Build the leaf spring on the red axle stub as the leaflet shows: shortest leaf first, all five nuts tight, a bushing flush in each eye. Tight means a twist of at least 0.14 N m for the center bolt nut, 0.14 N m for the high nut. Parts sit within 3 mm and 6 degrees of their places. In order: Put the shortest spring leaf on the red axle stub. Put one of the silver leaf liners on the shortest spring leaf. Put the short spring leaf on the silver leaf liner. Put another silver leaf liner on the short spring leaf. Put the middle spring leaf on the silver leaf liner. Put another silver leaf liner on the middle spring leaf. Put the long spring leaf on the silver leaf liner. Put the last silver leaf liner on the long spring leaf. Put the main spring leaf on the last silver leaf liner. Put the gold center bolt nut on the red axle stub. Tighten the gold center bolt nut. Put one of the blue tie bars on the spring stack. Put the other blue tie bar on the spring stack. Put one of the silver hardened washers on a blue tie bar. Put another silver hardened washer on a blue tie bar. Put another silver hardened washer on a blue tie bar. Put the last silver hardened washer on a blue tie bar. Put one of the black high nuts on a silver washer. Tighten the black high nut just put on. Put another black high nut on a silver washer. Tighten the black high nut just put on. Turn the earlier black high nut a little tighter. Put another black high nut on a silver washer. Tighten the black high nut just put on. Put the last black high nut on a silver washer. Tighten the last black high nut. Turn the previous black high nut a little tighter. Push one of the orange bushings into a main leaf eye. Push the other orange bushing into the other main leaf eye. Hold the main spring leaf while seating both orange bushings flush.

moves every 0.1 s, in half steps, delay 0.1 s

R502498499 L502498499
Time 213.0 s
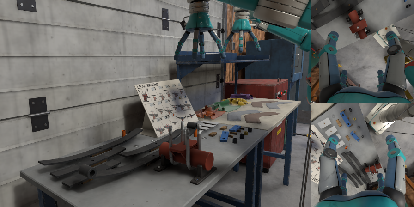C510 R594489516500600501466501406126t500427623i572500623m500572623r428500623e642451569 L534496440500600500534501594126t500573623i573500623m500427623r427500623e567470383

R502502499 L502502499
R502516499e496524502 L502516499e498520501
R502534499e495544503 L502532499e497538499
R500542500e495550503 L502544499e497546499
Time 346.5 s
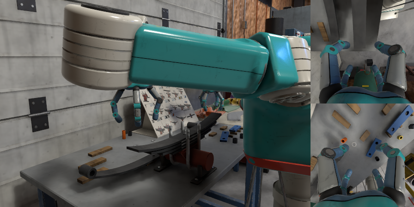C510 R568557540505600505578500437082t500452623i548500623m500548623r452500623e636493551 L482533393500600500600500509077t500545623i545500623m500455623r455500623e484493322

R537540610496456501500 L443474423
R536542611497456502500 L458480446
R536542611497456502500 L474488467
R536542611497456502500 L488492484
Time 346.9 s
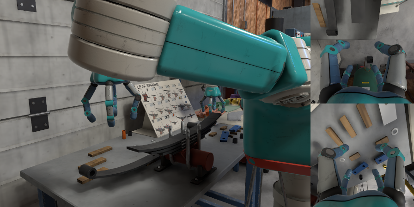C510 R575566562503600503592499462082t500452623i548500623m500548623r452500623e643494550 L473530381500600500600500509077t500545623i545500623m500455623r455500623e490491313

R536542611497456502500
R532536597498460501500
R527530583498466501500 L502498499
R519520561498476501500
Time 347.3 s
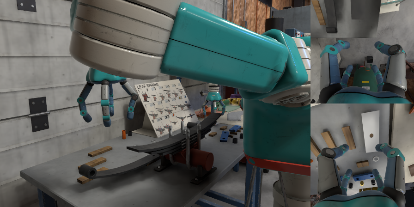C510 R582575584501600500600499492082t500452623i548500623m500548623r452500623e643499551 L472529380500600500600500509077t500545623i545500623m500455623r455500623e491490312

R514510537501484502500
R507502515501492502500
R502498503
hold
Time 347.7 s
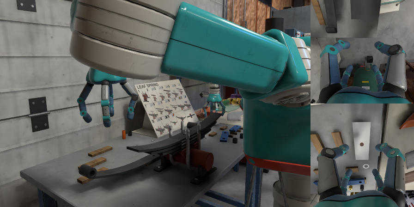C510 R584578592500600499600500502082t500452623i548500623m500548623r452500623e641502552 L472529380500600500600500509077t500545623i545500623m500455623r455500623e491490312

hold
hold
hold
hold
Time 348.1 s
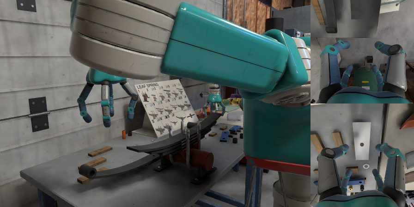C510 R584578592500600500600500502082t500452623i548500623m500548623r452500623e641502552 L472529380500600500600500509077t500545623i545500623m500455623r455500623e491490312

R500512500t500502500i498500500m500498500r502500500
R502530499500498500500t500507500i490500499m500490499r510500499
R502540499t500502500i498500500m500498500r503500500
R502538499t500508500i490500499m500489499r511500499
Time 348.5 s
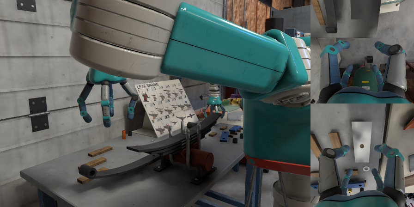C510 R584583592500600500600500503074t500456623i543500623m500543623r457500623e640504552 L472529380500600500600500509077t500545623i545500623m500455623r455500623e491490312

R502532499t500498500i503500500m500503500r497500500
R500522497
R502510499m500505501
R502500499
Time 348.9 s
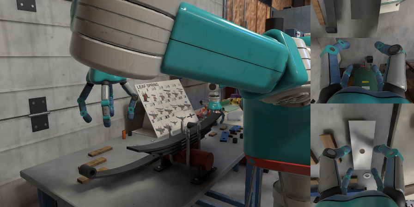C510 R584590591500600500600500503075t500456623i544500623m500544623r456500623e638508552 L472529380500600500600500509077t500545623i545500623m500455623r455500623e491490312

hold
hold
R500496500r500500501
R500500500
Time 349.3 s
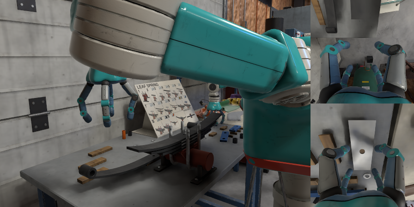C510 R584590591500600500600500503077t500455623i545500623m500545623r455500623e638508552 L472529380500600500600500509077t500545623i545500623m500455623r455500623e491490312

R500506500
R502510499
R502508499
R502498499
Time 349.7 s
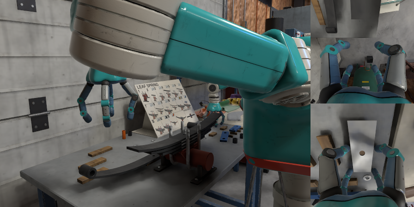C510 R584592592500600500600500503077t500455623i545500623m500545623r455500623e638509552 L472529380500600500600500509077t500545623i545500623m500455623r455500623e491490312

hold
hold
Rm500501500
hold
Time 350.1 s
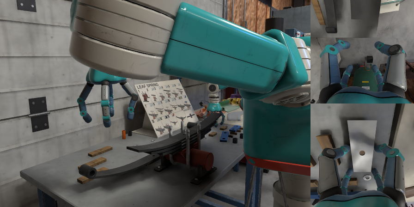C510 R584592591500600500600500503077t500455623i545500623m500545623r455500623e638509552 L472529380500600500600500509077t500545623i545500623m500455623r455500623e491490312

hold
R502492499r500500499
R502486499
R500486500
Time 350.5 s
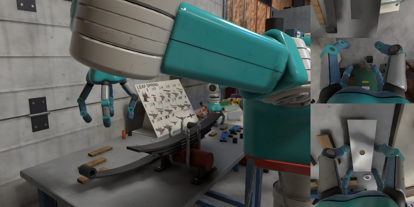C510 R584591591500600500600500503077t500455623i545500623m500545623r455500623e638509552 L472529380500600500600500509077t500545623i545500623m500455623r455500623e491490312

hold
Rr500500501
hold
Rt500504500i496500500m500496500r505500500
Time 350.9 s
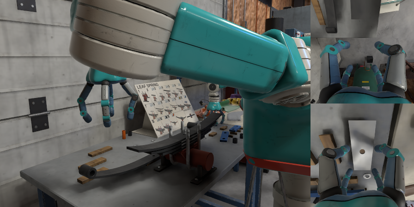C510 R584590591500600500600500503077t500455623i545500623m500545623r455500623e638508552 L472529380500600500600500509077t500545623i545500623m500455623r455500623e491490312

Rt500505500i495500500m500495500r505500500 L502498499
Rt500505500i495500500m500495500r505500500
Rt500505500i495500500m500495500r505500500
Rt500505500i495500500m500495500r505500500
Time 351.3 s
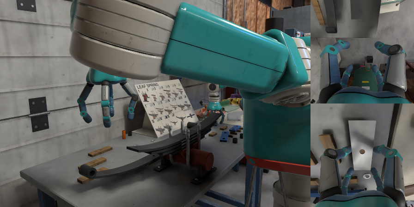C510 R584590591500600500600500503068t500460623i541500623m500541623r460500623e638508552 L472530380500600500600500509077t500545623i545500623m500455623r455500623e491490312

Ri495500500m500495500r505500500
Rt500501500i498500500m500497500r503500500
Rt500505499i492500498m500492498r508500498
Rt500506499i491500498m500491498r509500498
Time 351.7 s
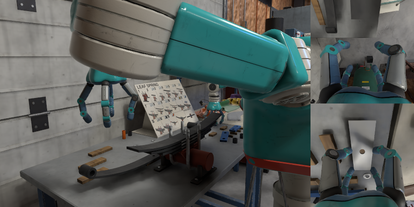C510 R584590591500600500600500503064t500461623i539500623m500539623r462500623e638508552 L472530380500600500600500509077t500545623i545500623m500455623r455500623e491490312

hold
hold
R498474494500498500500
R492452481500492500500
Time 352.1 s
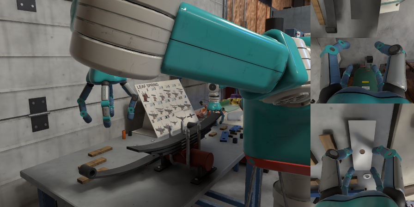C510 R584590591500600500600500503062t500462623i538500623m500538623r463500623e638508552 L472530380500600500600500509077t500545623i545500623m500455623r455500623e491490312

R478442446500482500500
R463444413500470500500
R456446395500464500500
R455446390500462500500
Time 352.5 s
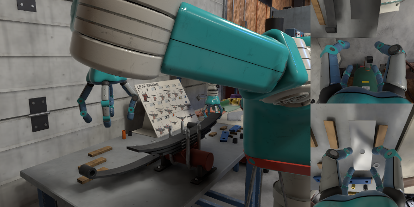C510 R577577574500600500597500524062t500462623i538500623m500538623r463500623e642500551 L472530380500600500600500509077t500545623i545500623m500455623r455500623e491490312

R454446389500462500500
R454448389500462500500
R454448389498460501500
R454446389497460500500e458490505
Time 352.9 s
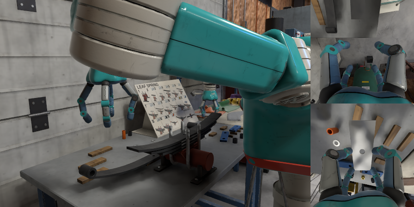C510 R568567553500600501588500548062t500462623i538500623m500538623r463500623e640498552 L472529380500600500600500509077t500545623i545500623m500455623r455500623e491490312

R454446389497462500500
R453448387500462500500
R456448387500462500500
R456450387497462500500
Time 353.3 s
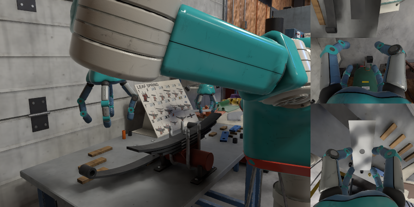C510 R558557528500600501570499572062t500462623i538500623m500538623r463500623e628497552 L472529380500600500600500509077t500545623i545500623m500455623r455500623e491491312

R455456386497462500500
R452464383498460501500
R451472381498460501500e383498467
R451480381500462500500e384498458
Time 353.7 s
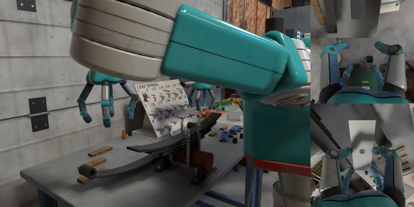C510 R547548502500600500545500589062t500462623i538500623m500538623r463500623e606498550 L472529380500600500600500509077t500545623i545500623m500455623r455500623e491491312

R452488383500462500500e387496446
R453492380498462501500
R453492380498462501500
R455494383498462501500 L502494499
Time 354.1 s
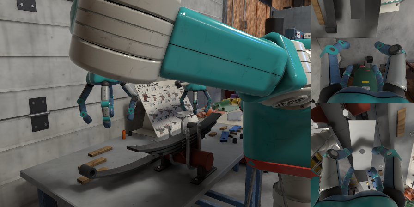C510 R536547476501600500517500599062t500462623i538500623m500538623r463500623e581497538 L472530380500600500600500509077t500545623i545500623m500455623r455500623e491491312

R460500399498468501500
R468502419498474501500
R480504445498482501500
R490504467500490503500
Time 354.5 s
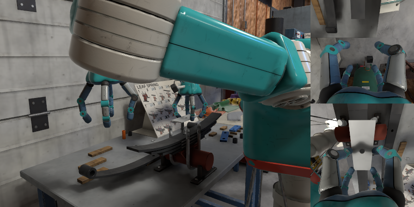C510 R528547455501600500494500600062t500462623i538500623m500538623r463500623e563498521 L472529380500600500600500509077t500545623i545500623m500455623r455500623e491491312

R496500485
R499496496500498500500
hold
hold
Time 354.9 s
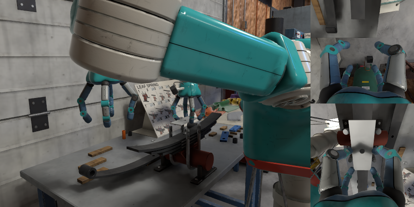C510 R527548453501600500490500600062t500462623i538500623m500538623r463500623e560498517 L472529380500600500600500509077t500545623i545500623m500455623r455500623e491491312

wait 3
R503506500498500501500i493499499r508499499
R503516500
R503520500498500501500
R502518499498500504500
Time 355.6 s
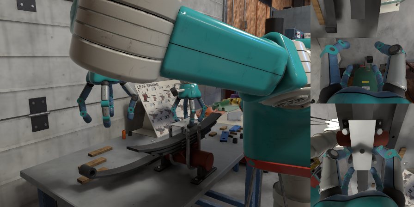C510 R527550453500600500490501600062t500462623i538500623m500538623r463500623e561500517 L472529380500600500600500509077t500545623i545500623m500455623r455500623e491491312

R502514499i492499499r508499499
R501510502i492499499r508499499
Ri493499499r508499499
Ri493499499m500493499r508499498
